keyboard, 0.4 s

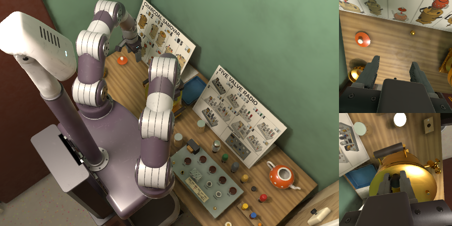R -9 1245 729, 0 100 -1, -85 0 -52, 21. L -202 1300 1026, 0 100 1, 62 0 -78, 66. Base. Camera 1483, -1 88 47, 100 2 0

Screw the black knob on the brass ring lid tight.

R> a1 q2 z15
